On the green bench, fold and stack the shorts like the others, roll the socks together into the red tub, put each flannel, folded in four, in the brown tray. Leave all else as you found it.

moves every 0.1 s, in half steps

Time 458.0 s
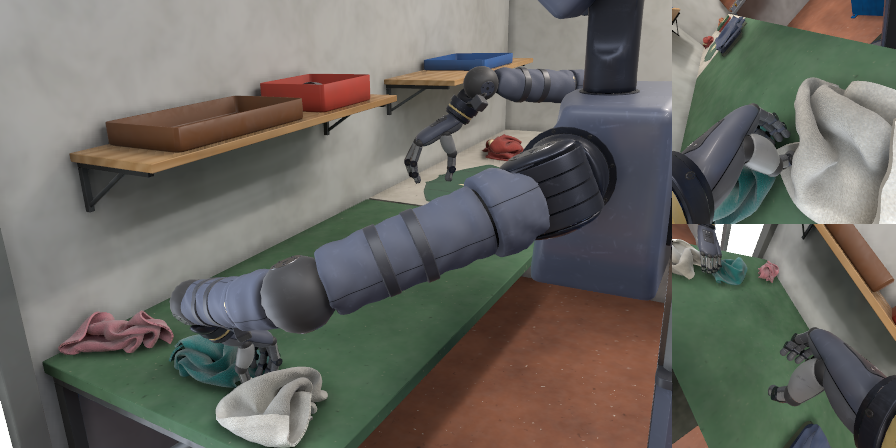C519 R549594593500600500400500503052t515513625i521581626m504580625r488581622l473583610e651556612 L459660498499600500431499427023t515470623i521432625m504431625r488433622l472431609e487587427

L495508495t500502501i500501500m500501500r500504500l500504500
L495508495t501490498i500507499m500503499r500504500
L495508493t500501501i500502500m500503500r500503500l500503500
R498502500 L494508492t500500501i500504500m500505500r500504500l500504500
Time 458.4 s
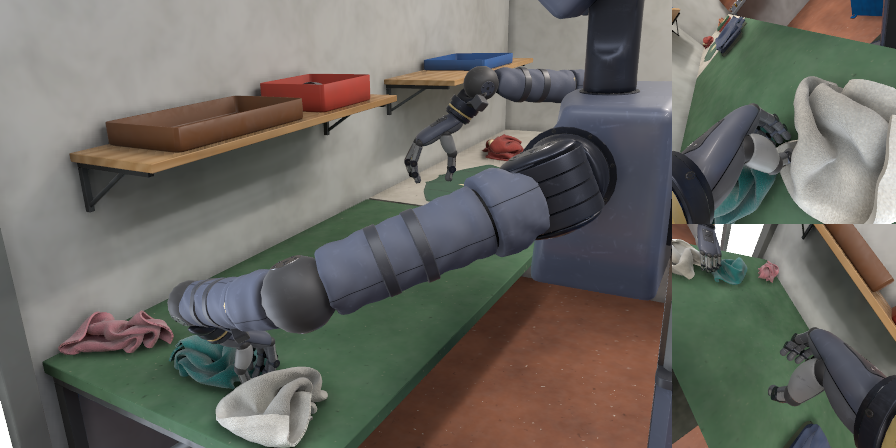C519 R549593593500600500400500503052t515513625i521581626m504580625r488581622l473583610e651556612 L458661497499600500431499427013t515465623i521438625m504435625r488437622l472435609e487587427

R498502500 L495506493t500501502i500503501
L495508493m500504500r500505500l501504500
L495510493t500500501i500505500m500505500
L493510494t500499501i500506500r500506500l500505500
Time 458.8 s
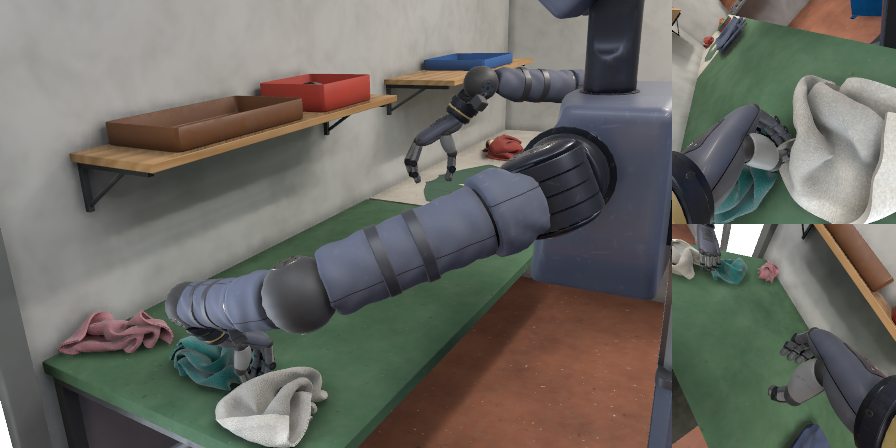C519 R549593593500600500400500503052t515513625i521581626m504580625r488581622l473583610e650556612 L457660496499600500431500427006t515462623i521441626m504440625r488442622l472440609e487587427

L494510492t500499501i500506500m500505500r500506500l500505500
Lt500499501i500506500m500505500r500506500l500505500
Lt500498501i500508499m500505500r500506500l500506500
Lt500497500i500509498m500505500r500506500l500505500
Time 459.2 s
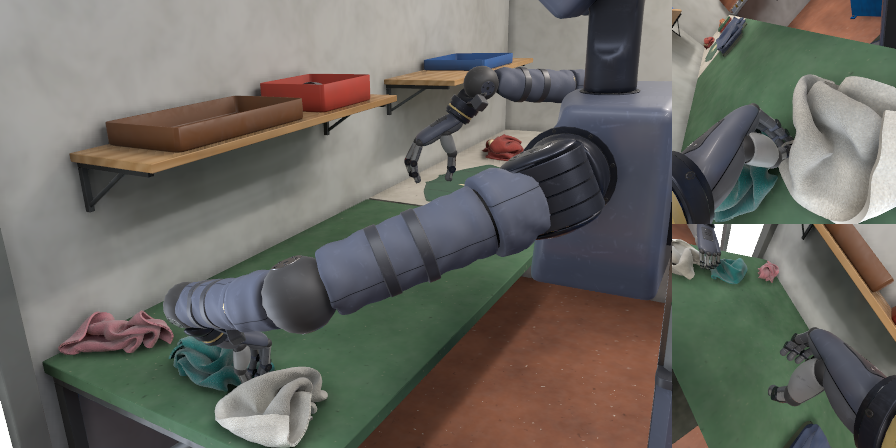C519 R549593593500600500400500503052t515513625i521581626m504580625r488581622l473583610e650556612 L457660496500600500431500427000t515460624i521444627m504446625r487448622l472446609e487587427

Lt500496501i500505499m500505500l500505500
Lt500500499m500506499
Lt500498499i499506498
Lt502480491i497518493m501508495
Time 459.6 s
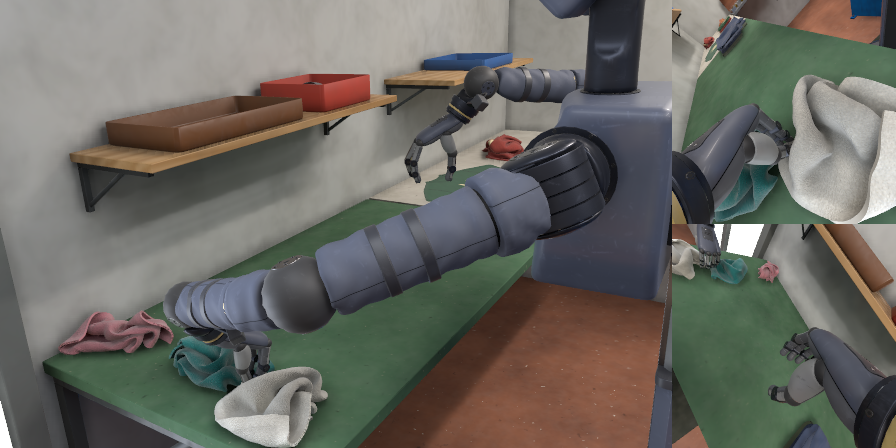C519 R549593593500600500400500503052t515513625i521581626m504580625r488581622l473583610e650556612 L457660496499600500431500427000t515460625i522445627m504448627r487453622l472451609e487587427

Lt505463481i497525489m501511494
L497510497t507455472i497531485m501514492
L498510500
hold
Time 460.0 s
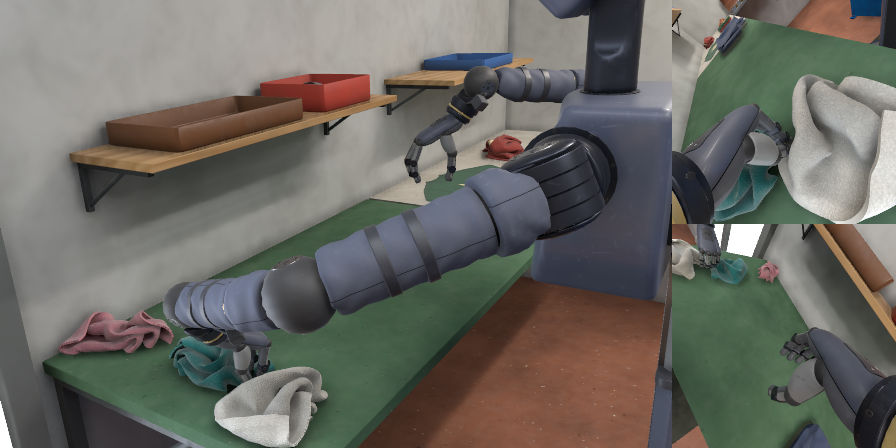C519 R549593593500600500400500503052t515513625i521581626m504580625r488581622l473583610e650556612 L457660496500600500431500427000t515458625i522447626m507448626r487453622l472451609e487587427

hold
L500494498
L502478498
R500502500 L504464499
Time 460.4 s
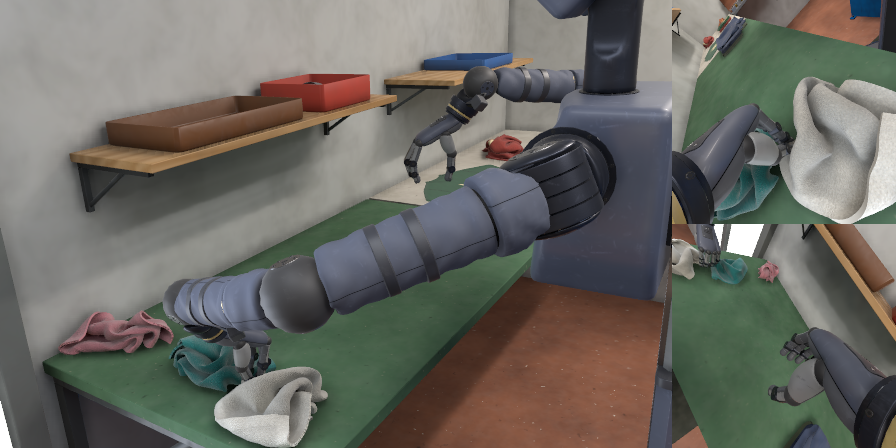C519 R549594593500600500400500503052t515513625i521581626m504580625r488581622l473583610e650556612 L457658495500600500431499427000t515458625i522447626m508448626r487453622l472451609e487586426

L506456499
L508450500500498500500
L510446500500494498500i496529485
L510444500500490498500
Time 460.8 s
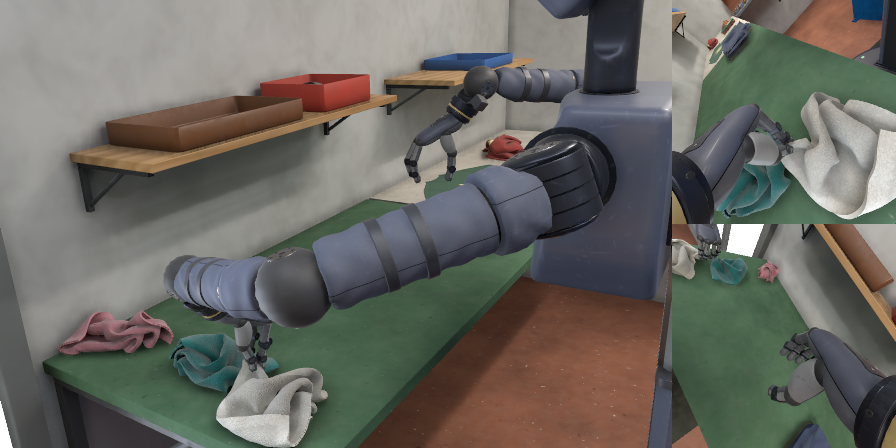C519 R549593593500600500400500503052t515513625i521581626m504580625r488581622l473583610e651556612 L459647495500600500433500426000t515458624i522447626m508448626r487453622l472451609e487581421

L512442501500490500500e499464469
L512444501500488500500e498462473
R500502500 L513446499500488500500
L514450501500490500500
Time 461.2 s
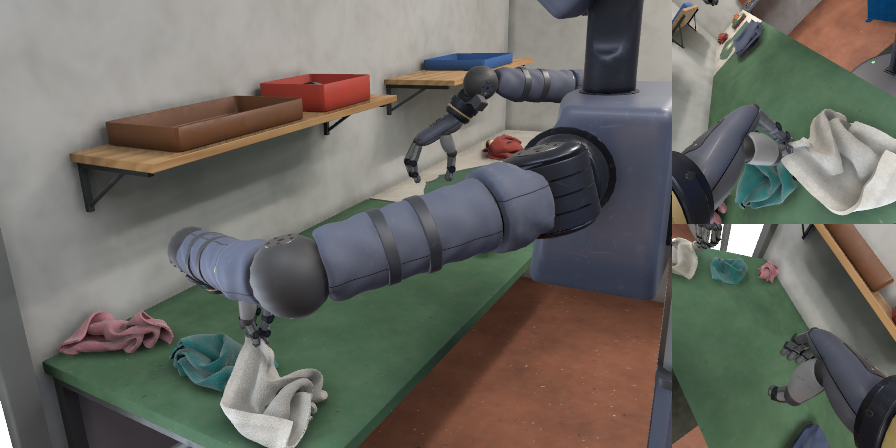C519 R549593593500600500400500503052t515513625i521581626m504580625r488581622l473583610e651556612 L461635495500600500439500421000t515458624i522447626m508448626r487453622l472451609e487575415

L512454503500490498500
L510460502500492498500
L510468500500492500500
L506480501
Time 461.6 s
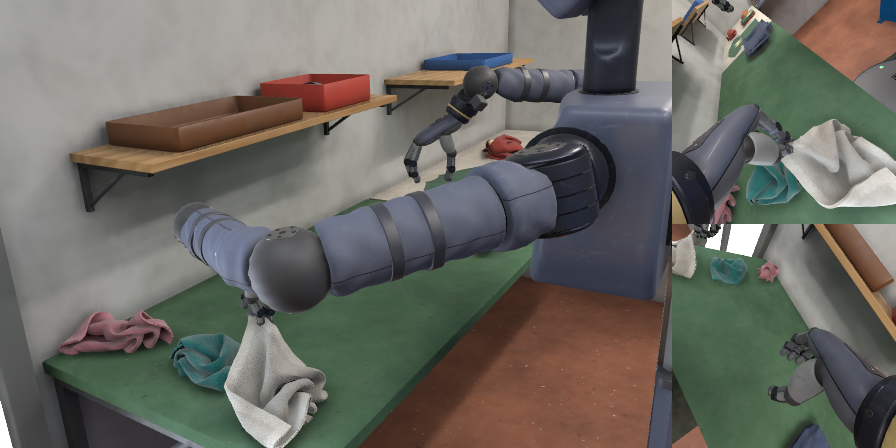C519 R549593593500600500400500503052t515513625i521581626m504580625r488581622l473583610e651556612 L464626496500600500444500417000t515458624i522447626m508448626r487453622l472451609e487571411

hold
hold
hold
hold
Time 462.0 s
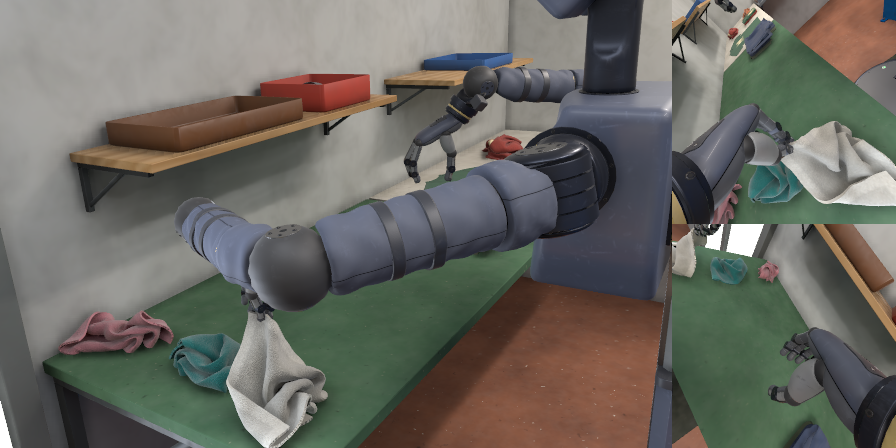C519 R549593593500600500400500503052t515513625i521581626m504580625r488581622l473583610e651556612 L464625496500600500445500417000t515458624i522447626m508448626r487453622l472451609e487571411

hold
L502502500
L504490499500496500500
L507466497500492500500
L509448496500488500500
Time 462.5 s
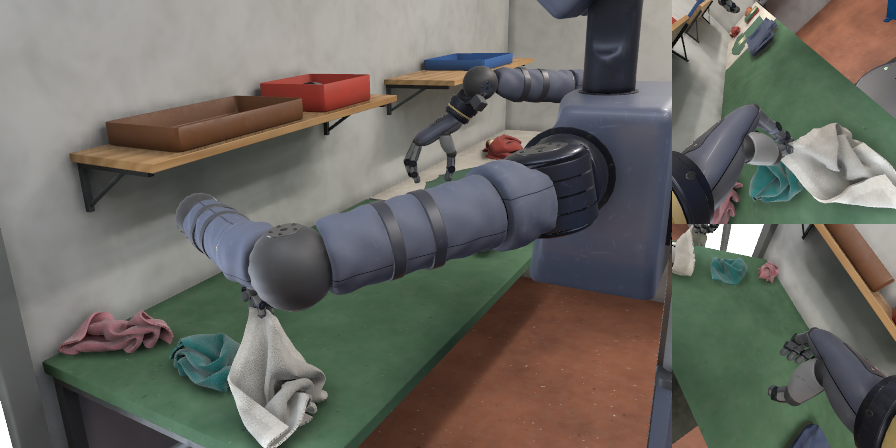C519 R549593593500600500400500503052t515513625i521581626m504580625r488581622l473583610e651556612 L465621496500600500447500415000t515458624i522447626m508448626r487453622l472451609e488570409

L513442495500486500500e505466479
L517440496500484500500
L517438498500484498500
L518438502500484498500
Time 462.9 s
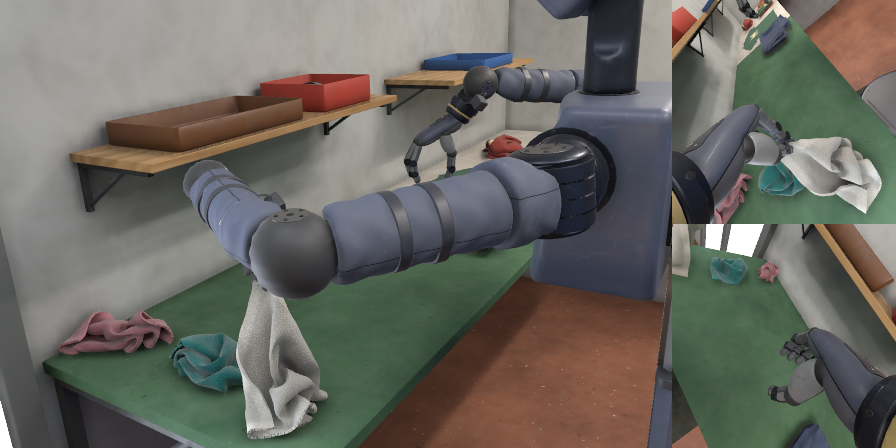C519 R549593593500600500400500503052t515513625i521581626m504580625r488581622l473583610e651556612 L468608495500600500457500410000t515458624i522448626m508448626r487453622l472451609e489564404

L518436502500484500500
L522436503500482500500
L523434505500480500500
L527432508500480500500
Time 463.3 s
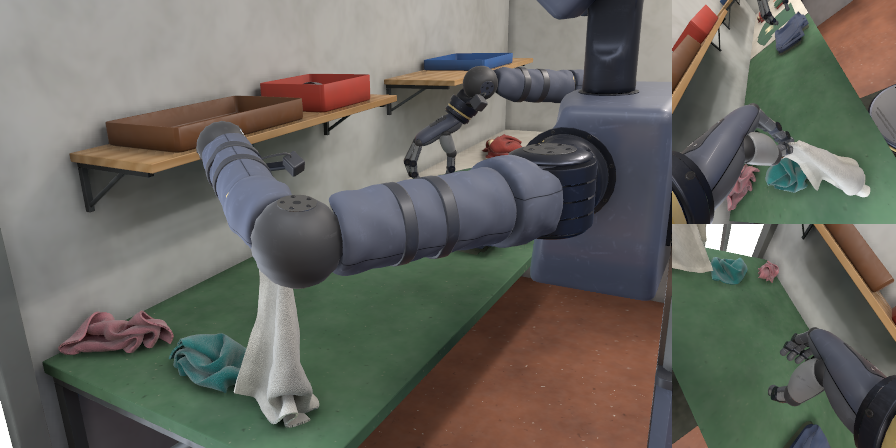C519 R549593593500600500400500503052t515513625i521581626m504580625r488581622l473583610e650556612 L472596496500600500468500405000t515458624i522448626m508448626r487453622l472451609e491559402

L528430510500478500500e502466498
L531430515500476500500e502460502
L538428523500472498500
L544426532500472498500
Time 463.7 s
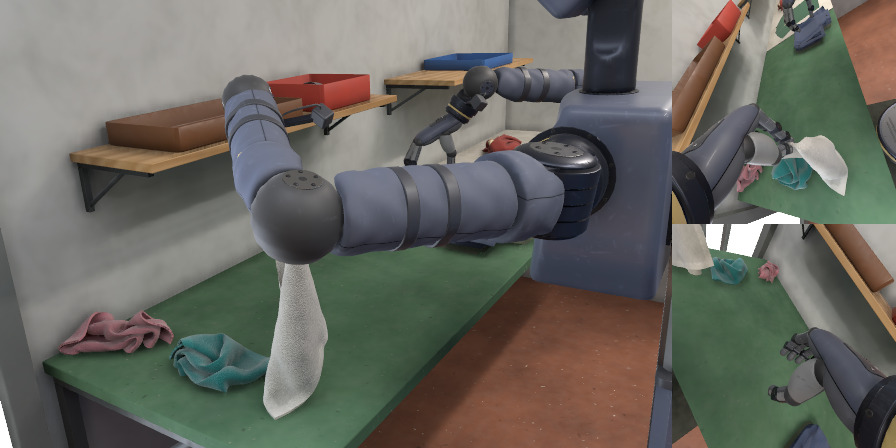C519 R549593593500600500400500503052t515513625i521581626m504580625r488581622l473583610e650556612 L479578499500600500487500401000t515458624i522448626m508448626r487453622l472451609e491552402

L549426540500472500500
L551434546500472500500
L553444549500472500500
L552456551500472500500e495444548
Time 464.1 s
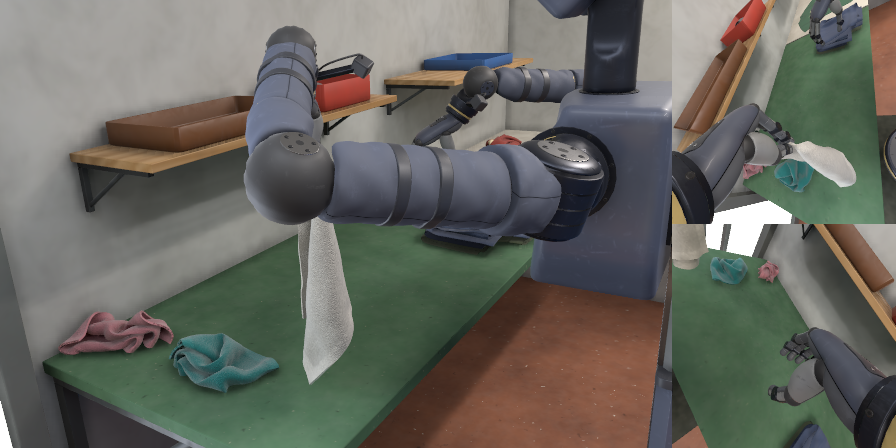C519 R549593593500600500400500503052t515513625i521581626m504580625r488581622l473583610e651556612 L490564509500600500507500400000t514458624i522448626m508448626r487453622l472451609e489544409

L548468550500474500500
L544478549500474500500
L544488549500474500500
L542492548500474500500
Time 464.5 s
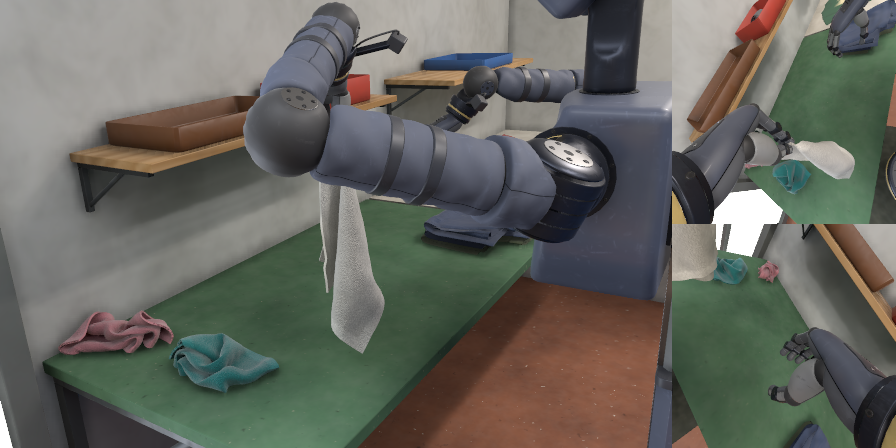C519 R549593593500600500400500503052t515513625i521581626m504580625r488581622l473583610e650556612 L500558519500600500526500404000t514458624i522448626m508448627r487453622l472451609e488534420

L541494548502476500500
L540496550502476500500e511454560
L541498548500478500500
L539498548500478500500
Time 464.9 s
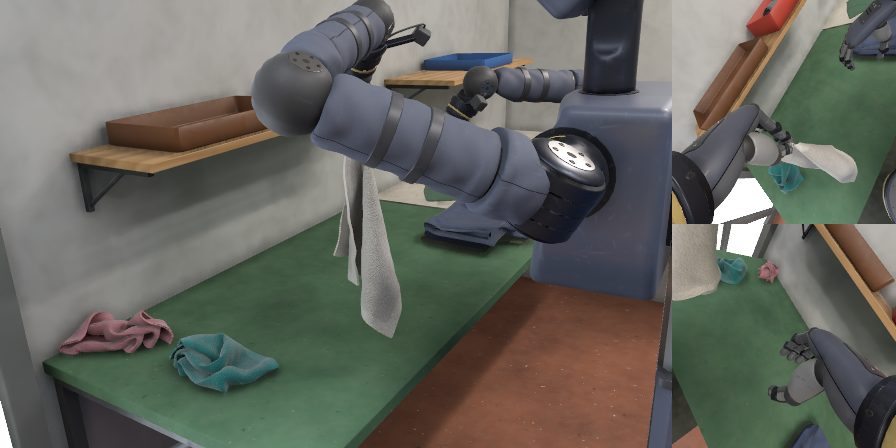C519 R549593593500600500400500503052t515513625i521581626m504580625r488581622l473583610e650556612 L508557530500600500543500410000t514458624i522448626m508448627r487453622l472451609e490526433

L537500547500480500500
L527500537500484500500
L513502517
hold
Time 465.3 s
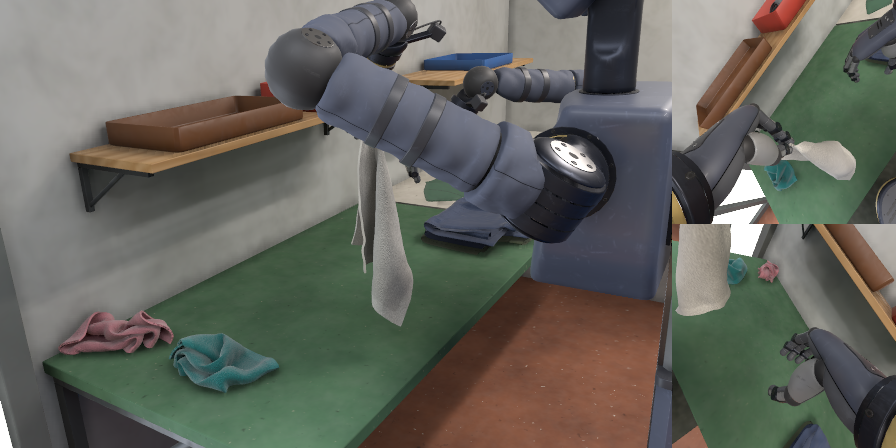C519 R549593594500600500400500503052t515513625i521581626m504580625r488581622l473583610e650556612 L514556538500600500552500415000t514458624i522448626m508448627r487453622l472451609e492521443

hold
hold
hold
hold
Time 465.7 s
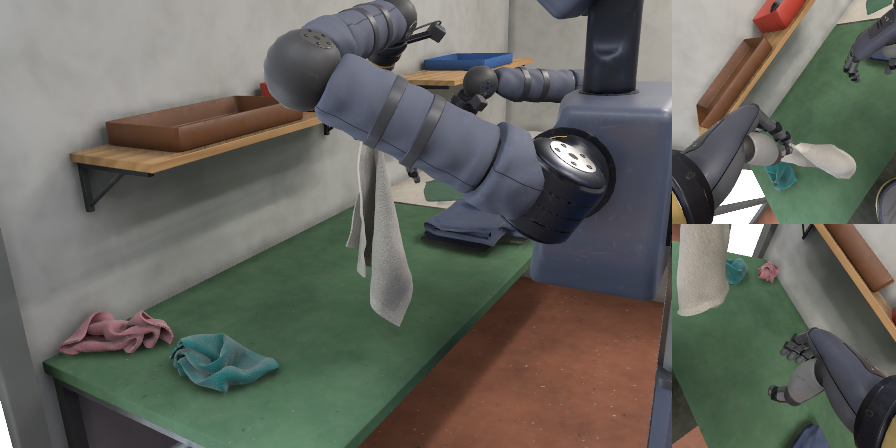C519 R549593593500600500400500503052t515513625i521581626m504580625r488581622l473583610e650556612 L514556537500600500552500415000t514458624i522448626m508448627r487453622l472451609e492521443

hold
hold
hold
hold
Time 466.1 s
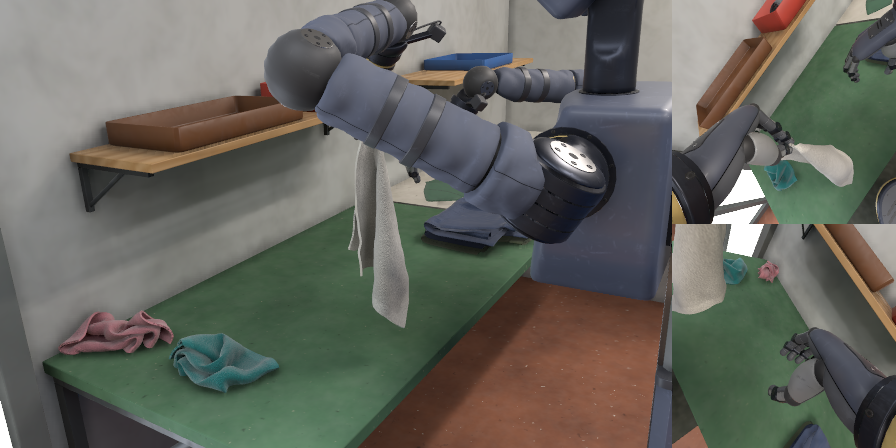C519 R549593593500600500400500503052t515513625i521581626m504580625r488581622l473583610e651556612 L514556537500600500552500415000t514458624i522448626m508448627r487453622l472451609e492521443

hold
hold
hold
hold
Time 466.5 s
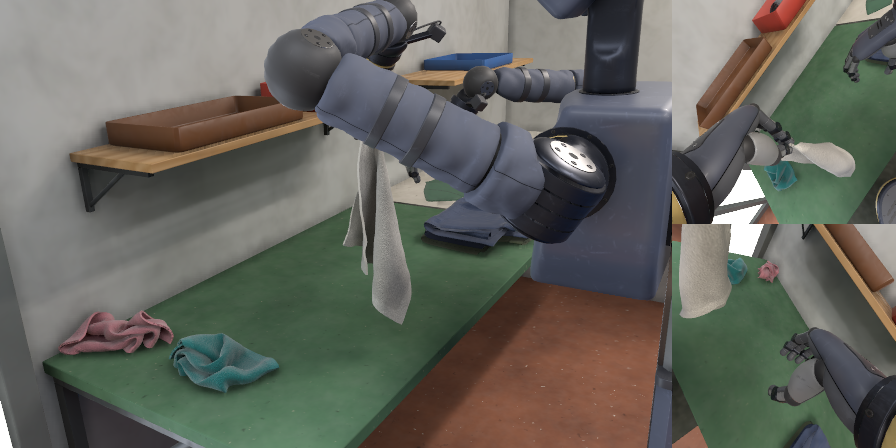C519 R549593593500600500400500503052t515513625i521581626m504580625r488581622l473583610e651556612 L514556537500600500552500415000t514458624i522448626m508448627r487453622l472451609e492521443

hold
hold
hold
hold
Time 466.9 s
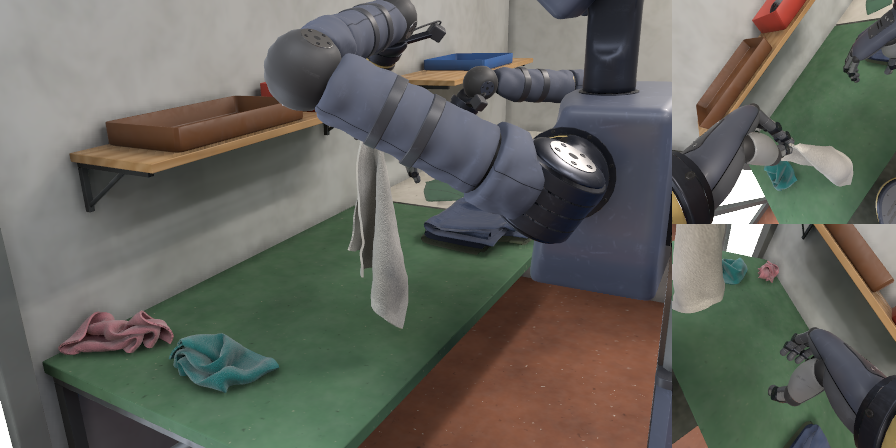C519 R549593593500600500400500503052t515513625i521581626m504580625r488581622l473583610e651556612 L514556537500600500552500415000t514458624i522448626m508448627r487453622l472451609e492521443

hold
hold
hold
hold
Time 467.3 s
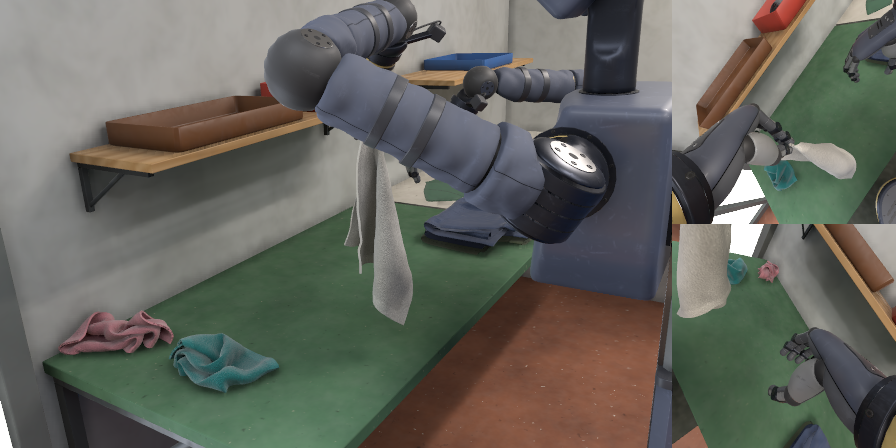C519 R549593593500600500400500503052t515513625i521581626m504580625r488581622l473583610e651556612 L514556537500600500552500415000t514458624i522448626m508448627r487453622l472451609e492521443

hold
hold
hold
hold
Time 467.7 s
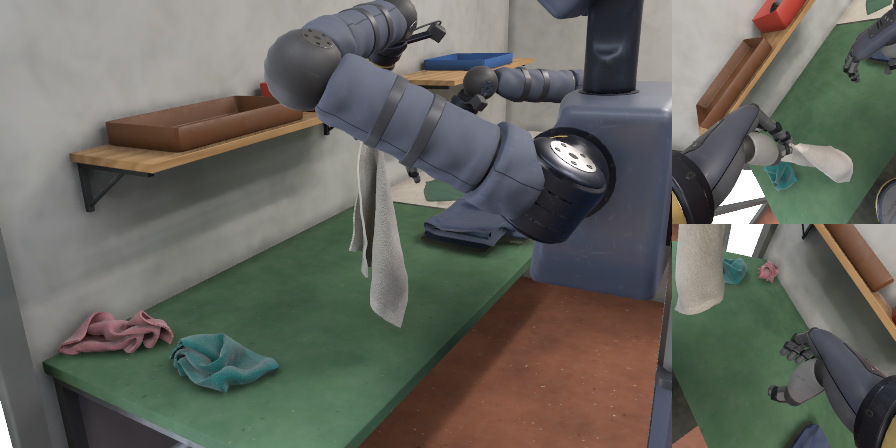C519 R549593593500600500400500503052t515513625i521581626m504580625r488581622l473583610e651556612 L514556537500600500552500415000t514458624i522448626m508448627r487453622l472451609e492521443

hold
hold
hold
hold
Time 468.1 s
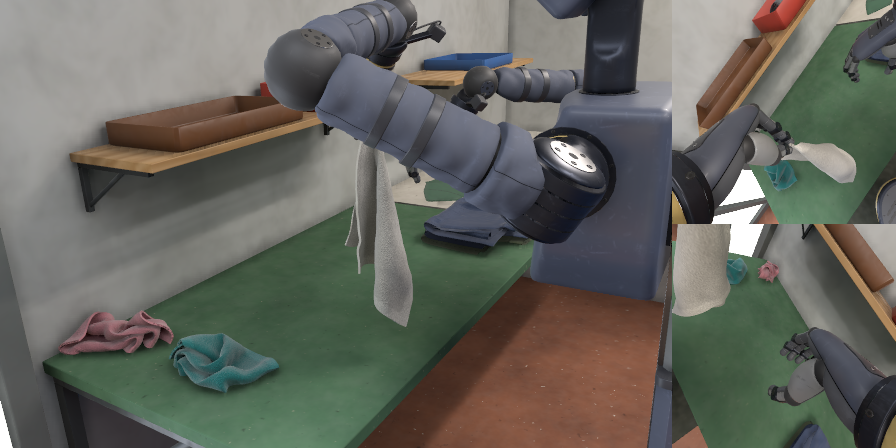C519 R549593593500600500400500503052t515513625i521581626m504580625r488581622l473583610e651556612 L514556537500600500552500415000t514458624i522448626m508448627r487453622l472451609e492521443

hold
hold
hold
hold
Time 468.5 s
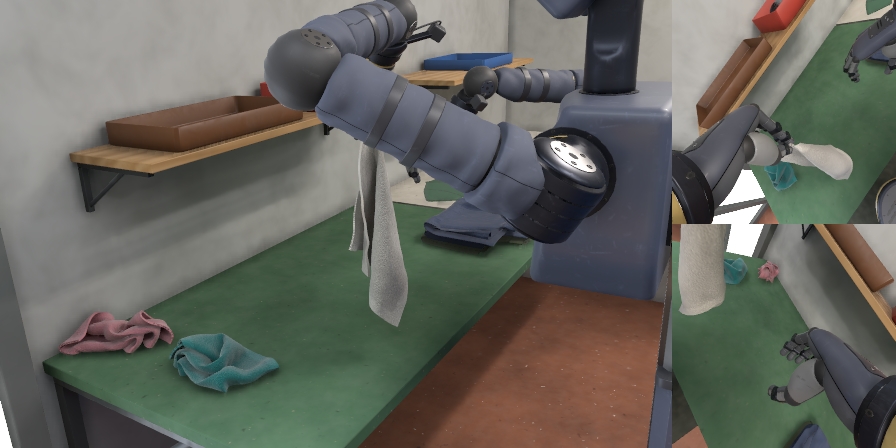C519 R549593593500600500400500503052t515513625i521581626m504580625r488581622l473583610e651556612 L514556537500600500552500415000t514458624i522448626m508448627r487453622l472451609e492521443

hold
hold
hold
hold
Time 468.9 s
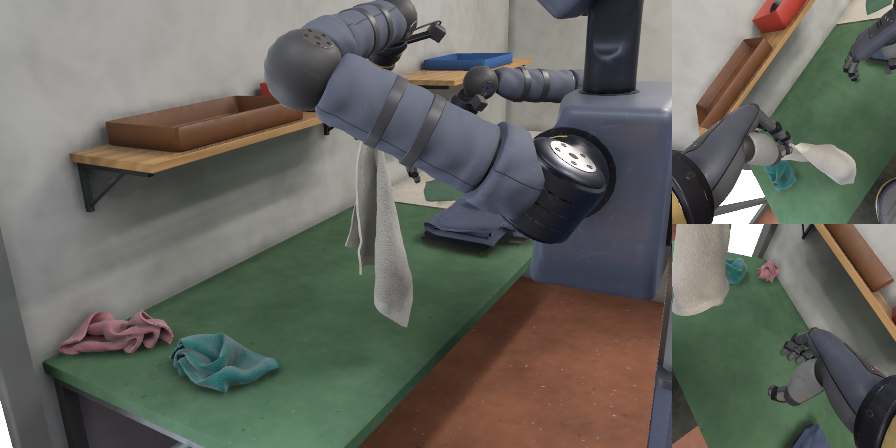C519 R549593593500600500400500503052t515513625i521581626m504580625r488581622l473583610e651556612 L514556537500600500552500415000t514458624i522448626m508448627r487453622l472451609e492521443

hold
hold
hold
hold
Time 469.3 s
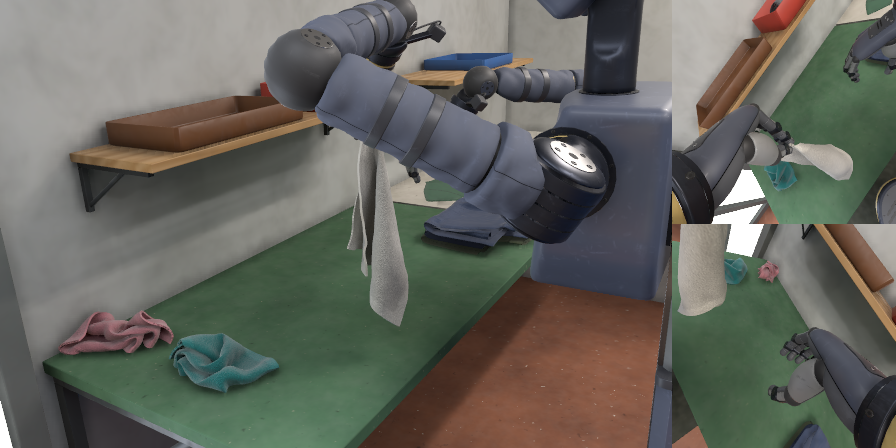C519 R549593593500600500400500503052t515513625i521581626m504580625r488581622l473583610e651556612 L514556537500600500552500415000t514458624i522448626m508448627r487453622l472451609e492521443

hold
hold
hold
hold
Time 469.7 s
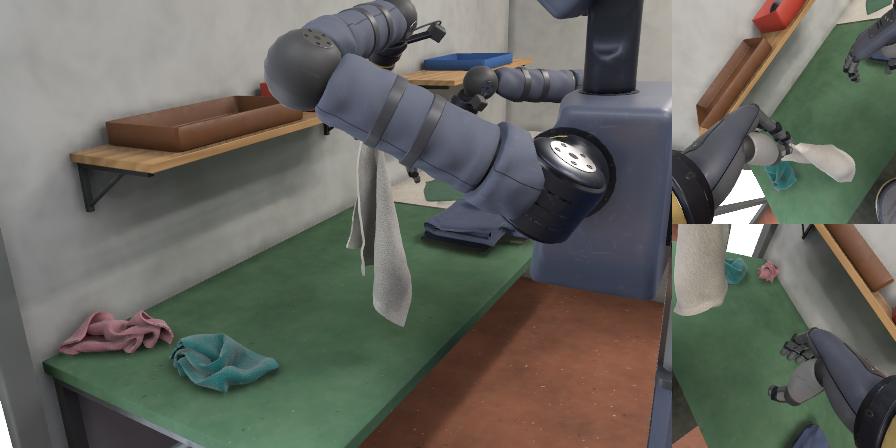C519 R549593593500600500400500503052t515513625i521581626m504580625r488581622l473583610e651556612 L514556537500600500552500415000t514458624i522448626m508448627r487453622l472451609e492521443

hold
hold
B495500499
B482500499
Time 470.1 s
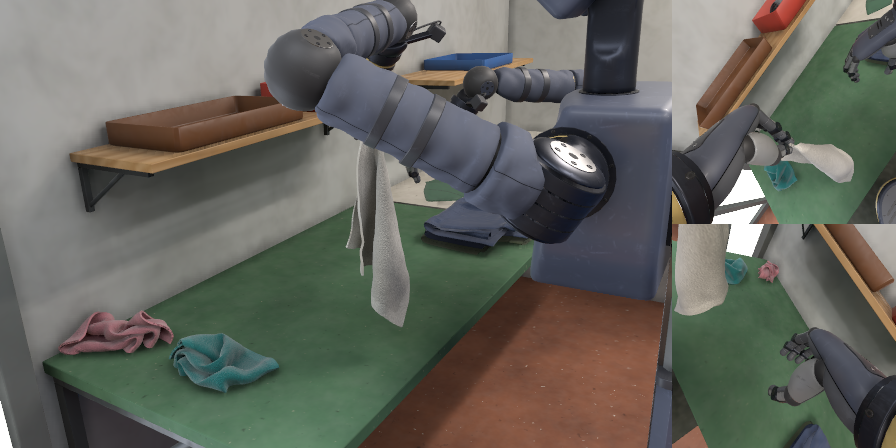C519 R549594593500600500400500503052t515513625i521581626m504580625r488581622l473583610e651556612 L514557537500600500552500415000t514458624i522448626m508448627r487453622l472451609e493521443

B466500499
B457500500
R512496490 L515494489 B459500499
B469500499
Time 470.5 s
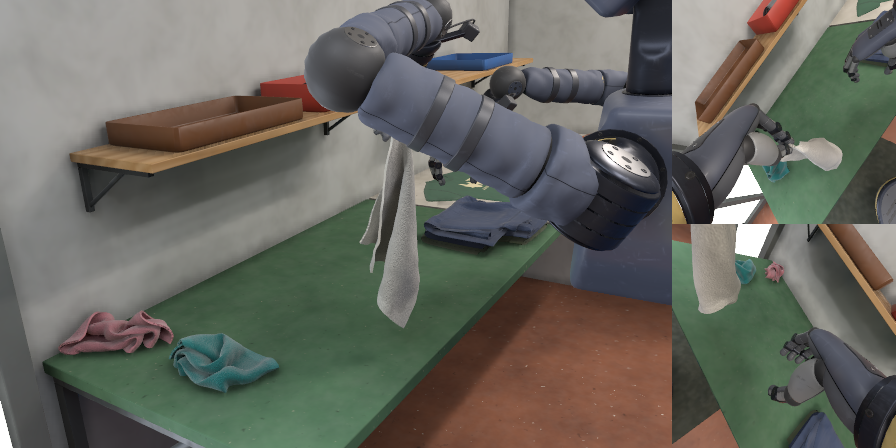C519 R564593584500600500400500503052t515513625i521581626m504580625r488581622l473583610e665556603 L529556528500600500552501415000t514458624i522448626m508448627r487453622l472451609e506521435

hold
hold
hold
hold
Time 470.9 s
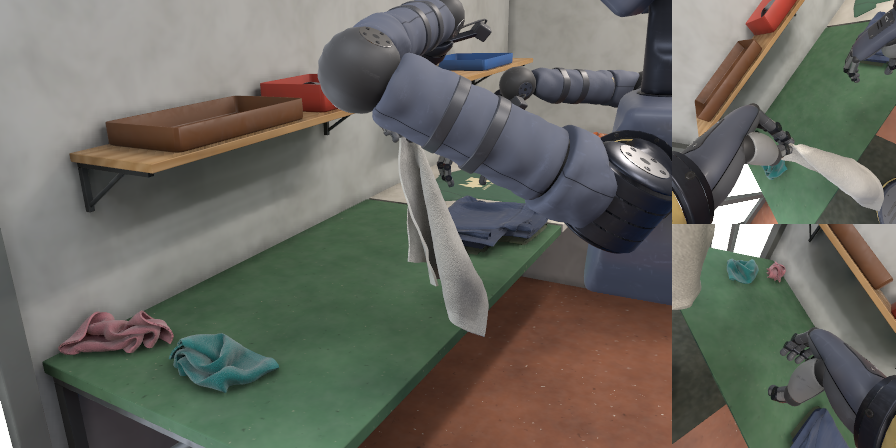C519 R565594584500600500400500503052t515513625i521581626m504580625r488581622l473583610e668556601 L530557528500600500552500415000t514458624i522448626m508448627r487453622l472451609e509521433

hold
hold
hold
hold
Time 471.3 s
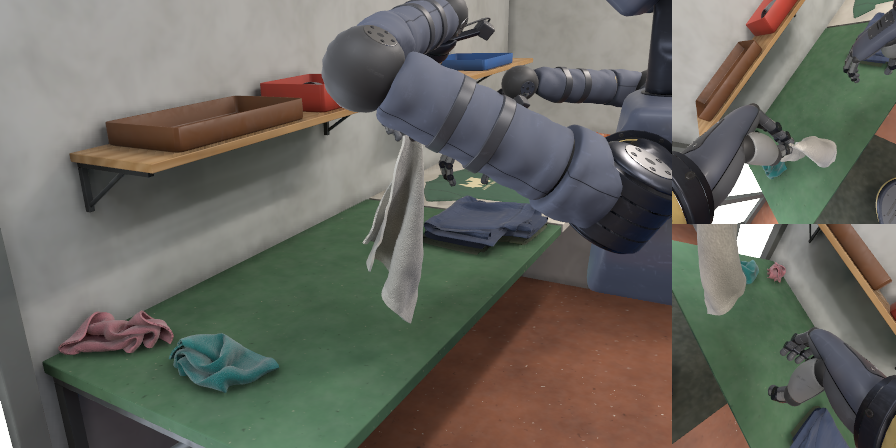C519 R567593583500600500400500503052t515513625i521581626m504580625r488581622l473583610e668556601 L531556527500600500552501414000t514458624i522448626m508448627r487453622l472451609e509521433

hold
hold
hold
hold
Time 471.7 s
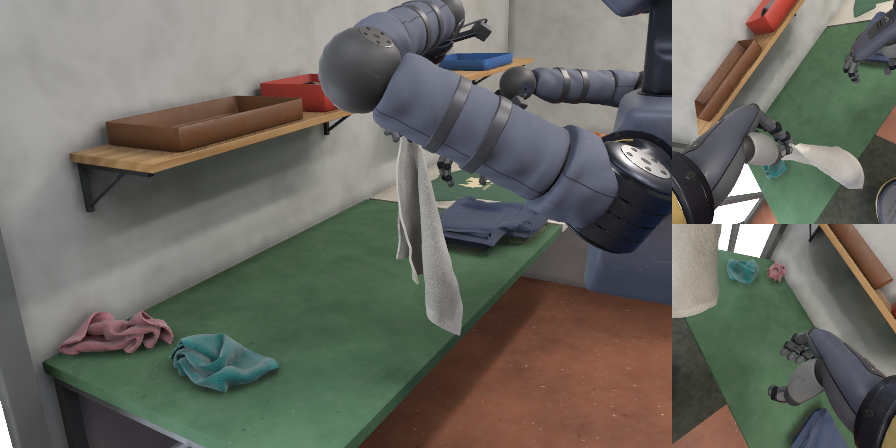C519 R566593583500600500400500503052t515513625i521581626m504580625r488581622l473583610e668556601 L531556527500600500552500415000t514458624i522448626m508448627r487453622l472451609e509521433

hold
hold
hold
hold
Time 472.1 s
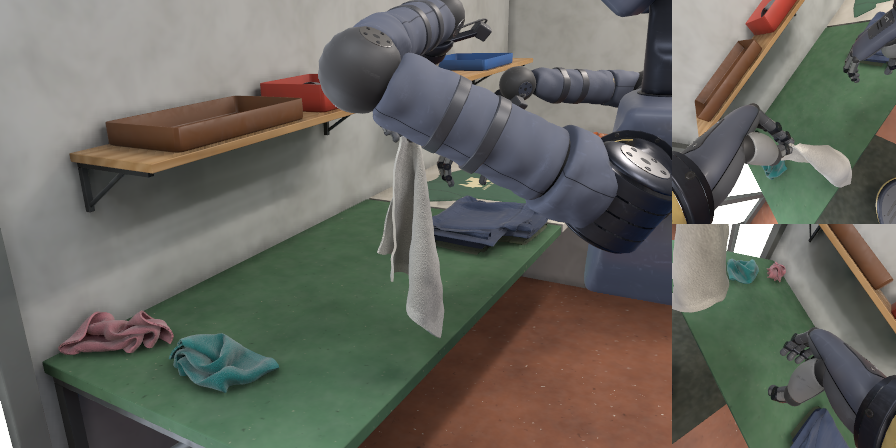C519 R566594583500600500400500503052t515513625i521581626m504580625r488581622l473583610e668556601 L530556527500600500552500415000t514458624i522448626m508448627r487453622l472451609e509521433

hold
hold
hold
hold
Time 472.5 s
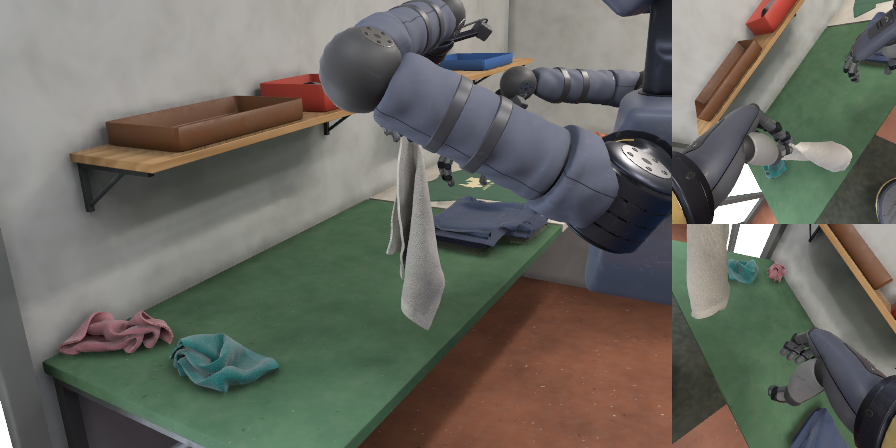C519 R566594583500600500400500503052t515513625i521581626m504580625r488581622l473583610e668556601 L531556527500600500552500415000t514458624i522448626m508448627r487453622l472451609e509521433

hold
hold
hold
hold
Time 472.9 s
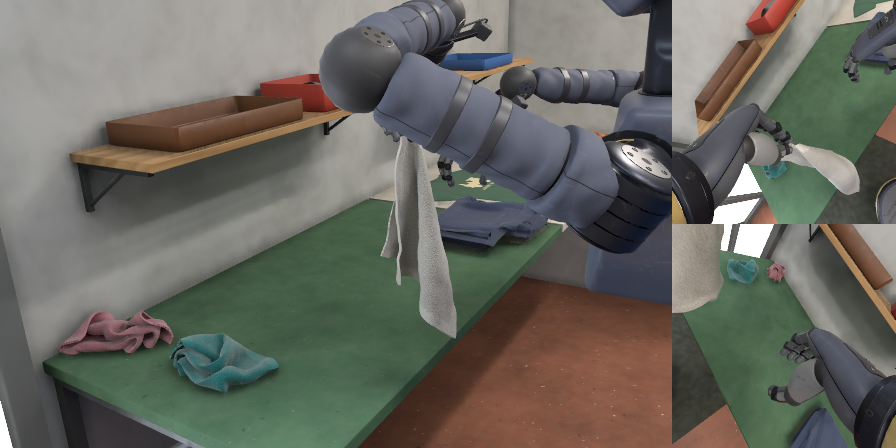C519 R566593583500600500400500503052t515513625i521581626m504580625r488581622l473583610e668556601 L531556527500600500552500415000t514458624i522448626m508448627r487453622l472451609e509521433

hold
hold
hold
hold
